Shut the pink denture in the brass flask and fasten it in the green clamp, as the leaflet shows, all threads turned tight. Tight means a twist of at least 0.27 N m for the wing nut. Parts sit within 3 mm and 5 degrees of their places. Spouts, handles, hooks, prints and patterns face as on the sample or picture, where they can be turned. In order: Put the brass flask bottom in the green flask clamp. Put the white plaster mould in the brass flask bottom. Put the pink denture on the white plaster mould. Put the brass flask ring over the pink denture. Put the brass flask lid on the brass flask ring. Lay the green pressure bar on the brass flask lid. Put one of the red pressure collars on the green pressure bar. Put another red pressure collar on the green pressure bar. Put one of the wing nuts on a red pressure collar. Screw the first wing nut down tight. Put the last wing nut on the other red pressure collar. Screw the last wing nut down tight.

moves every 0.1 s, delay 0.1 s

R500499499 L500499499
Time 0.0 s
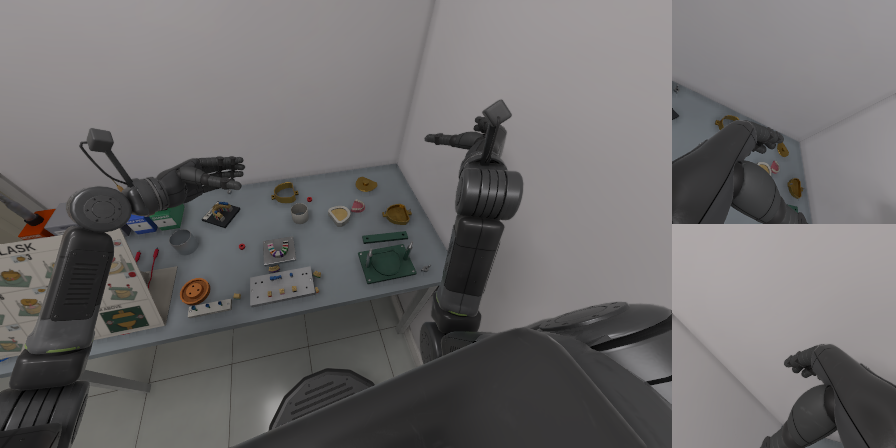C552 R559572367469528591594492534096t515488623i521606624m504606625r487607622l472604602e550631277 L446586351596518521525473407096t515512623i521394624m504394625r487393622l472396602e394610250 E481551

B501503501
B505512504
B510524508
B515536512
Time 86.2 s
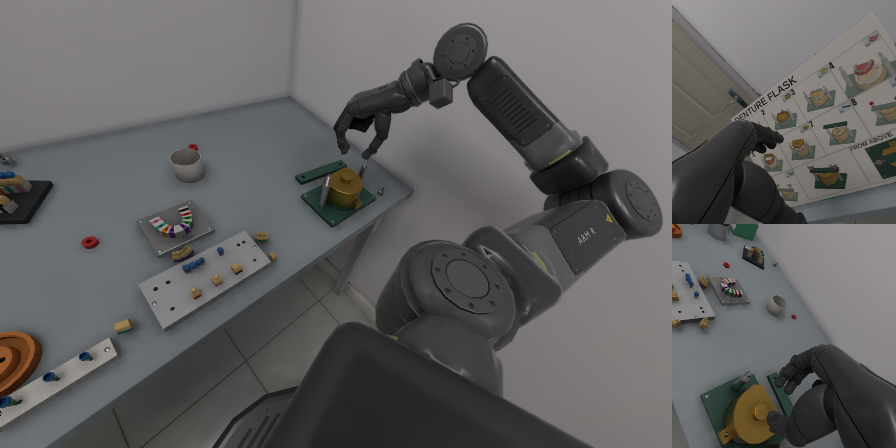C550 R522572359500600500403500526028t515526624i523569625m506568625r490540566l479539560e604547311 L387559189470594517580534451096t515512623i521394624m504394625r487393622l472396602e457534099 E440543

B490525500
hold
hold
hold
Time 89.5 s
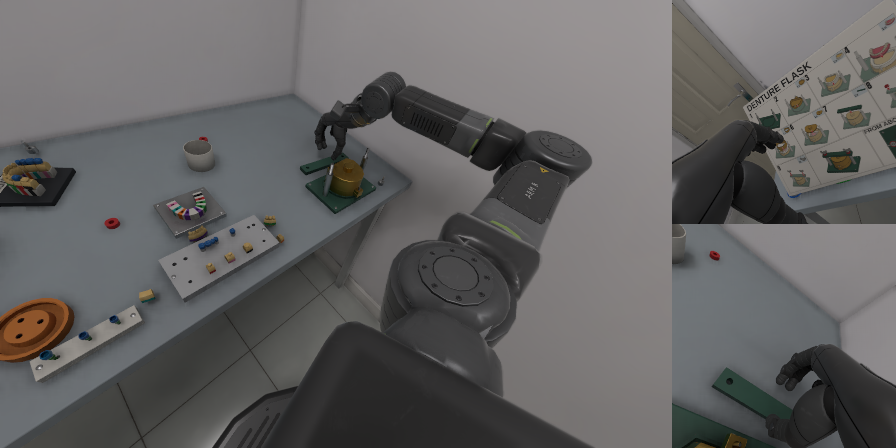C549 R513601398500600500437500578034t515524624i523572625m506573625r490540565l479539559e589547330 L387560189471594518580534451096t515512623i521394624m504394625r487393622l472396602e457534099 E440543

R500521499t500496501i500501501m500501501r500500501l500500501
R500515500l500500501
R499507500
hold
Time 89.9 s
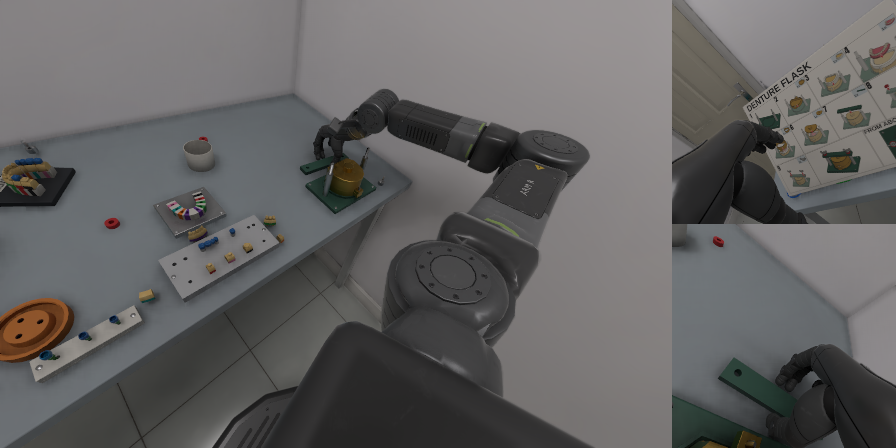C549 R513609398500600500437500578036t515522624i523573626m506573625r490540566l479539559e589547331 L387560189471594518580534451096t515512623i521394624m504394625r487393622l472396602e457534099 E440543

hold
Rt500503500i500496500m500497500
Rt500506500i500494500m500491500
Ri500494500m500495500
Rt500505500i500493500m500494500
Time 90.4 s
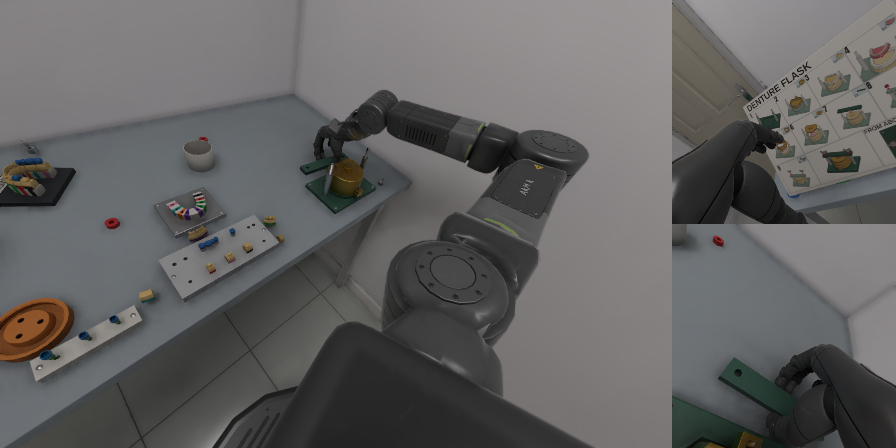C549 R513609398500600500437500578029t515525625i523568626m506568626r490540566l479539559e588547331 L387560189471594518580534451096t515512623i521394624m504394625r487393622l472396602e457534099 E440543

Rt500504500i500497500m500499500
R500500499t500508498i500495498m500495498
Rt502523492i499487496m499488495r500500498l500500498
Rt504536485i498481493m499482492r500500497l501500497
R500498500t504536484i497480493m499482492r500500497
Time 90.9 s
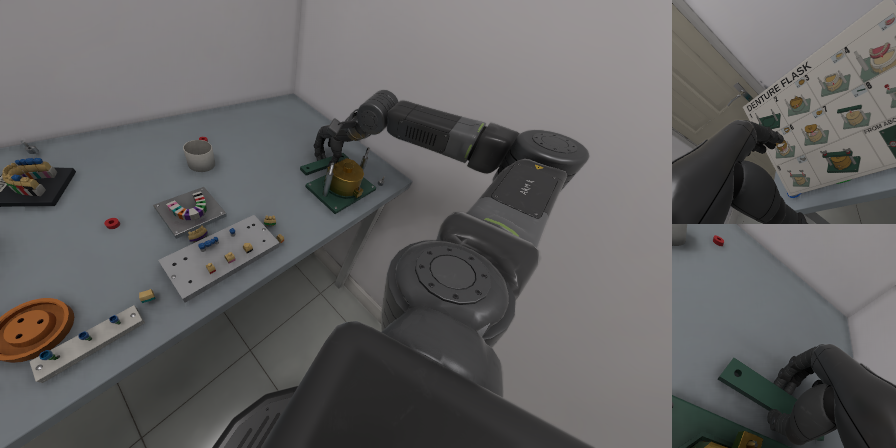C549 R513609398500600500437500578023t515528624i524566626m506566625r490540565l479539558e588547331 L387560189471594518580534451096t515512623i521394624m504394625r487393622l472396602e457534099 E440543

R499492500t504536484i497479493m499481492r500500497l501501497
R499485500t504535485i497480493r500500497
R499474500501500500500t504533486i497481493m499483492r500500497l500500498
R499469499t503530488i497484494m500485493r500500497l500500498
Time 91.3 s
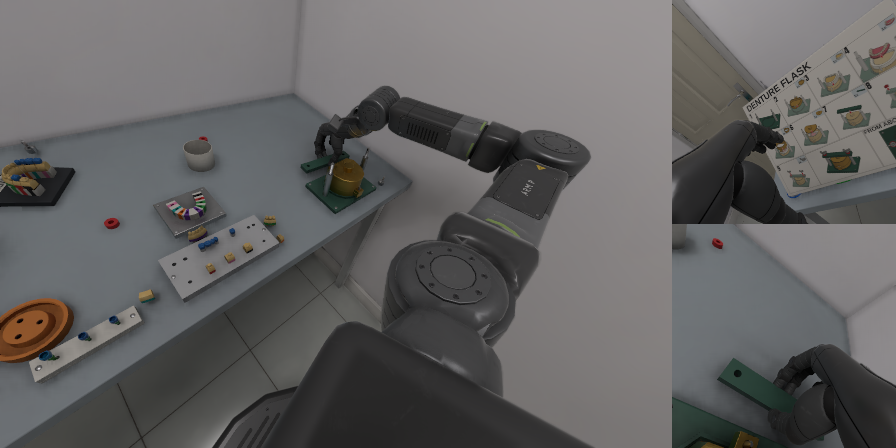C549 R513606398500600500437500578022t515528624i525565626m506565625r490540561l479540555e589547331 L387560189471594518580534451096t515512623i521394624m504394625r487393622l472396602e457534099 E440543

R499471499t503526491i497486496m500487495l500500498e501503499
R499479499t502524492i498487496m500488495r500501497l500501498
R499488500t502522493m499489496l500501498
Rt502520494i499488497m499490496
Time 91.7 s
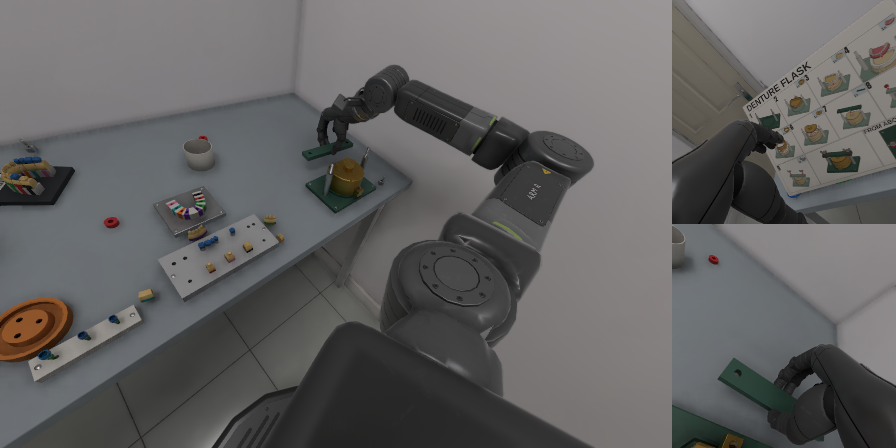C549 R513596398500600500437500578023t515528624i524565626m507565626r490541558l479540552e590547330 L388559189471594518580534451096t515512623i521394624m504394625r487393622l472396602e457534099 E440543

Rt502520494i498489497r499501499l500501499
Rt502520494
R500498499r500502499
R501495496
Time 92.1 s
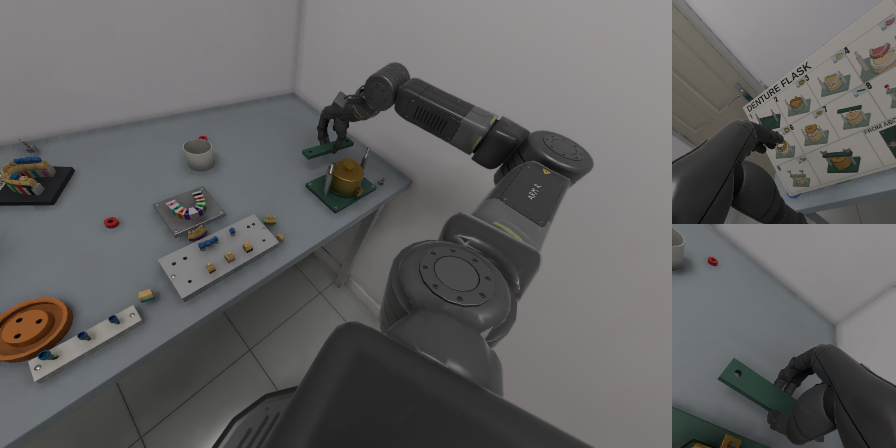C549 R513596398500600500437500578023t515527624i523565626m506565626r490542556l478542551e590547330 L388559189470594518580534451096t515512623i521394624m504394625r487393622l472396602e457534099 E440543

R503491492501499500500t502521493i499488496
R506484485502499500500t502522493
R511477478503498500500m500489496
R514470471502497500500t502524492i498487496m500489495
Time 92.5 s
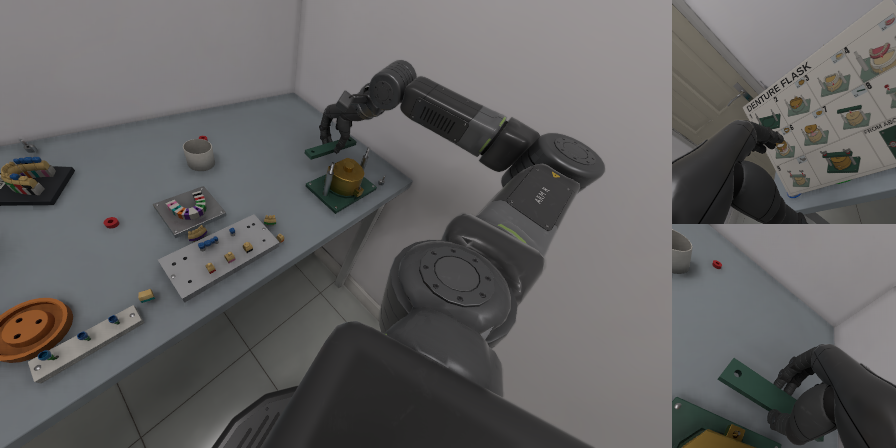C549 R515592394500600502436498577023t515527624i524565626m506565626r490543556l478542551e592546327 L388559189471594518580534451096t515512623i521394624m504394625r487393622l472396602e457534099 E440543

R517465466501497500500m500488495r499500500
R517464465499496500500e518499475
R516466466496496500500e515502479
R512479474495497499500
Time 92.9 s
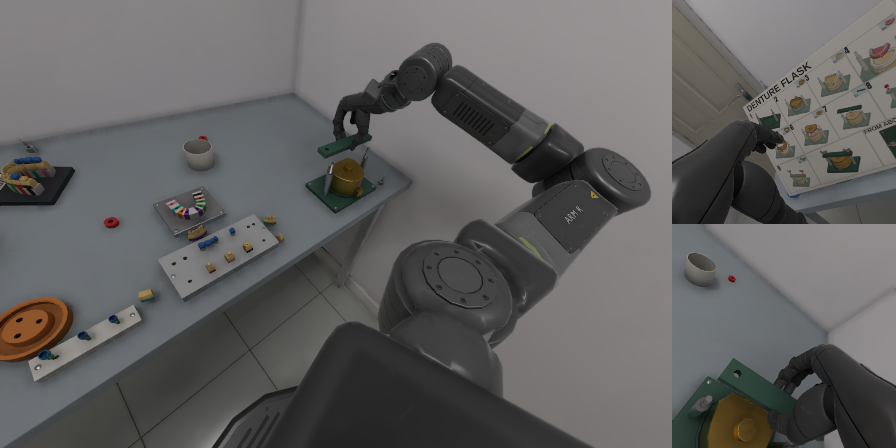C549 R522580381500600503433498574023t515527624i523565626m507565625r490543556l478542551e599544317 L388559189470594518580534451096t515512623i521394624m504394625r487393622l472396602e457534099 E440543

R507496485496499499500
R503507493
hold
hold
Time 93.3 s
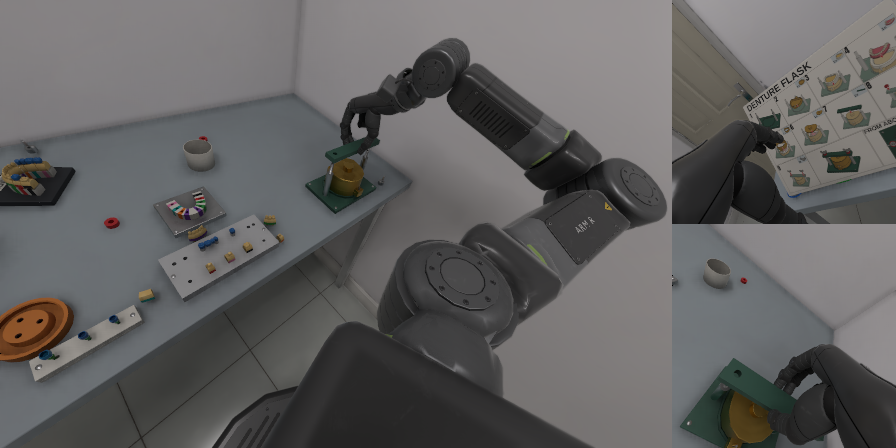C549 R525579375500600499431501573023t515527624i523565626m507565625r490543556l478542551e602545313 L387560189471594518580534451096t515512623i521394624m504394625r487393622l472396602e457534099 E440543

hold
R498502500499499500500
R498507500499499501500
R498509501
R499506500
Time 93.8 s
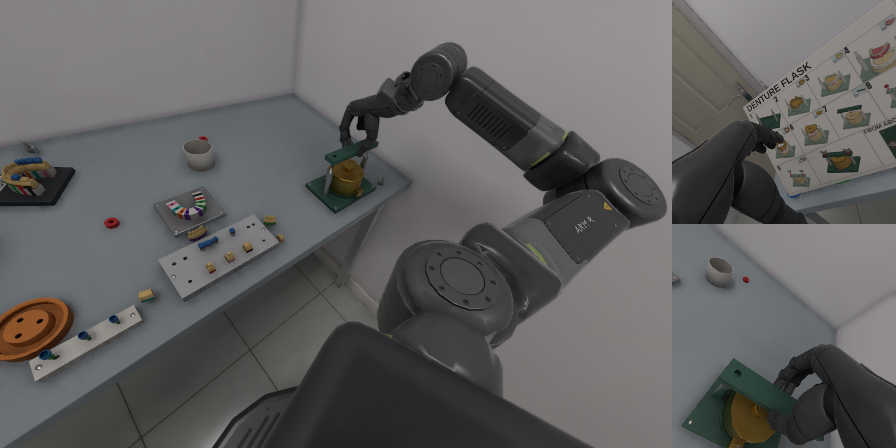C549 R524580376500600498431502572023t515527624i523565626m507565625r490543556l478542551e602545313 L387560189470594518580534451096t515512623i521394624m504394625r487393622l472396602e457534099 E440543

R499502500
hold
hold
hold
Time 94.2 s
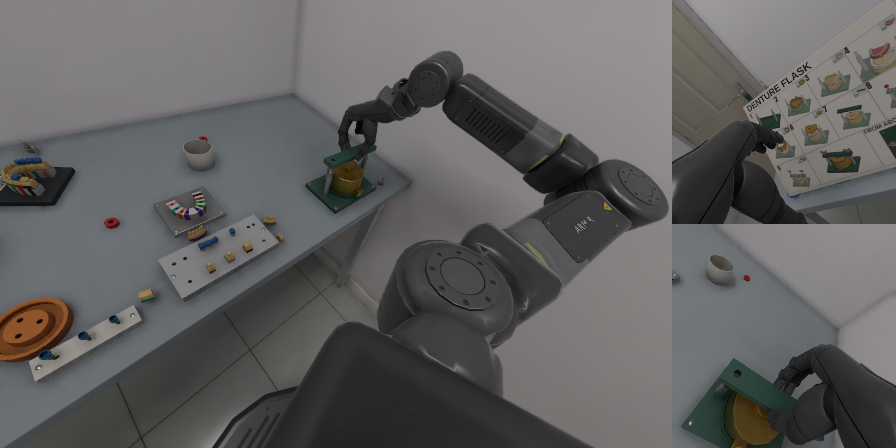C549 R524582376499600498431501572023t515527624i523565626m507565625r490543556l478542551e603545313 L387560189470594518580534451096t515512623i521394624m504394625r487393622l472396602e457534099 E440543

R499503499
R500508499
R500511499501500499500
R500510499
R499508499
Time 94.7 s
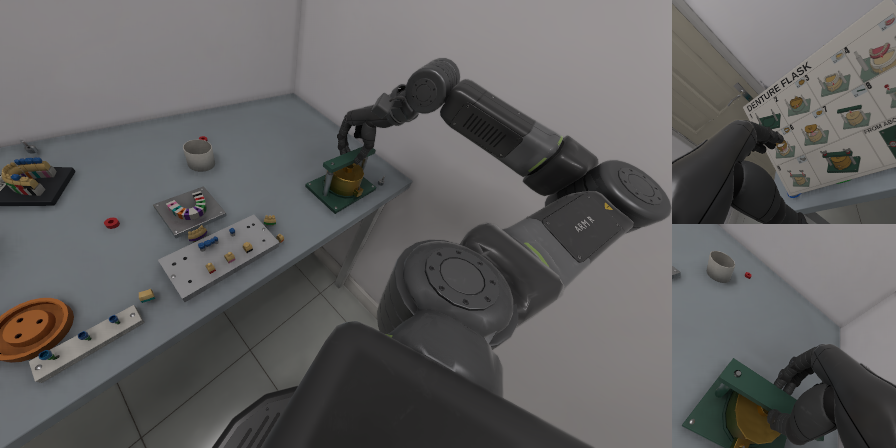C549 R524586376500600498431501572023t515527624i523565626m507565625r490543556l478542551e603545312 L387560189470594518580534451096t515512623i521394624m504394625r487393622l472396602e457534099 E440543

R499506500
hold
hold
Rt503524492
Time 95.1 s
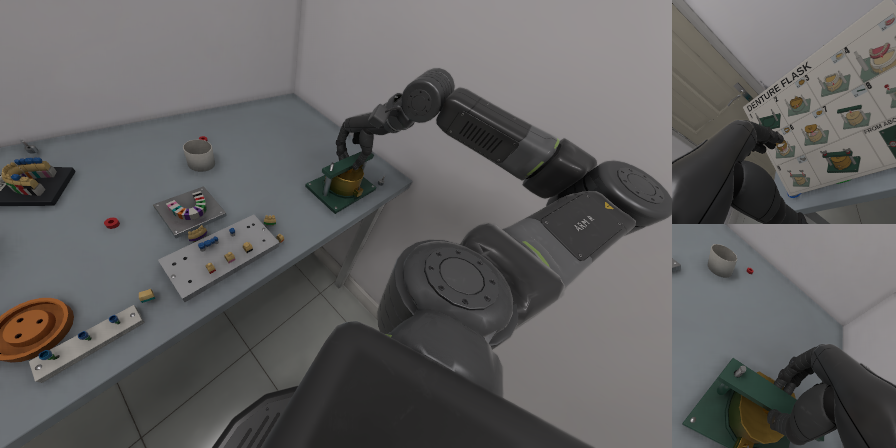C549 R524589376500600499431501572023t515527624i523565626m507565625r490543556l478542551e603545312 L387560189470594518580534451096t515512623i521394624m504394625r487393622l472396602e457534099 E440543

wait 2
R499500500t501513497i499494498m499494498
Rt499500500i500499500m500499500
Rt500499500i500501500m500501500
Rt500499500i500502500m500502500
Rt500499500i500502500m500502500
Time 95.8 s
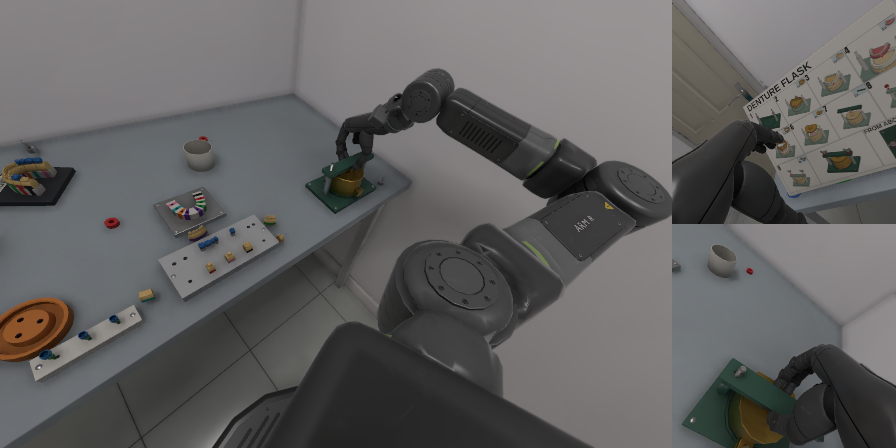C549 R524589376500600499431501572027t515525625i523566626m507566626r490543556l478542551e603545312 L387560189470594518580534451096t515512623i521394624m504394625r487393622l472396602e457534099 E440543

Rt500498500i500503500m500503500
Rt500495500i500505500m500505500r500499504l500499503
Rt500497500
Rr501497504l501498506
Rr500499505
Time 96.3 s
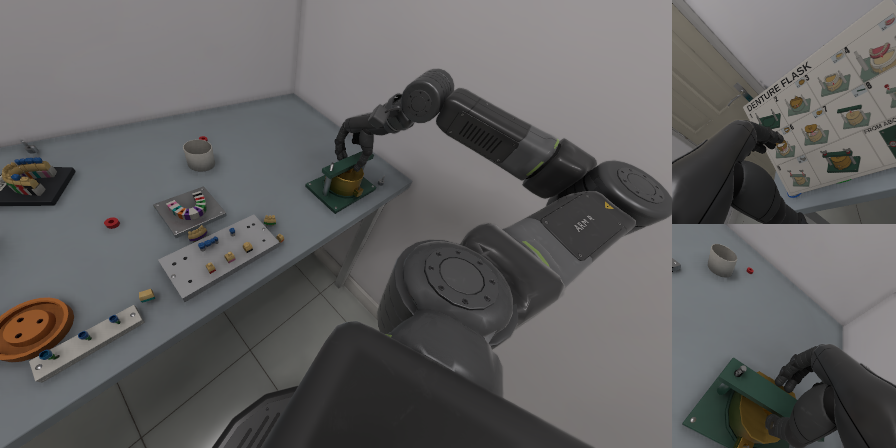C549 R524589376500600499431501572035t515521625i523572626m507572626r490542559l478541553e603545312 L387560189471594518580534451096t515512623i521394624m504394625r487393622l472396602e457534099 E440543

R500494500t500501500i500499500m500499500r500499505l500500503
R500486500r500501503l500500502
R494478501503500500500r500500502
R483473503508499501500e495502509
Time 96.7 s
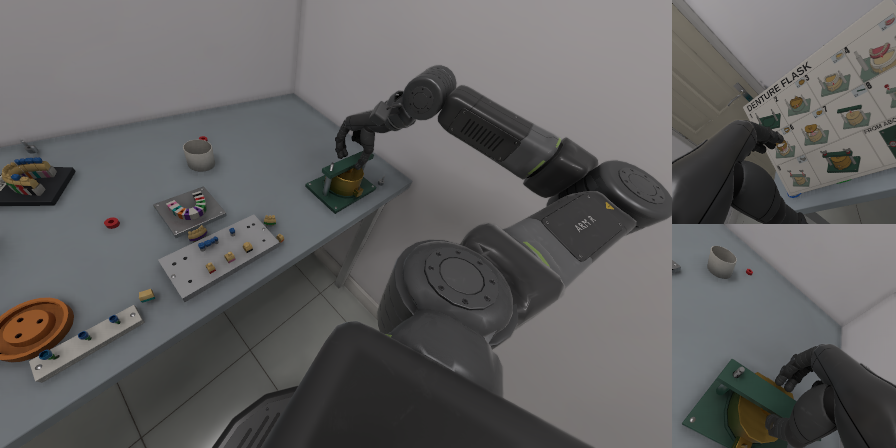C549 R525587376500600499431501572035t515522625i523572626m507572626r490540564l478540558e603545312 L387560189470594518580534451096t515512623i521394624m504394625r487393622l472396602e457534099 E440543

R468479506515499503500r500500501l501500501e491503514
R452494510522499505500r500500501e487505520
R440506512522498506500e480506529
R436510513516496507500e472508537
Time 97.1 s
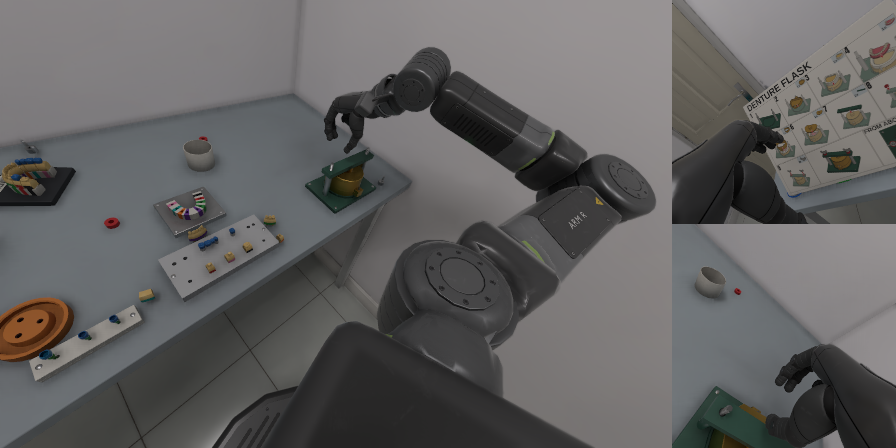C549 R513580379497598517431485570034t515522625i523571626m507571626r490540566l479539559e600546317 L387560189470594518580534451096t515512623i521394624m504394625r487393622l472396602e457534099 E440543

R435510515508496506500
R435510517503497505500
R436511517500497503500
R436511517499497503500
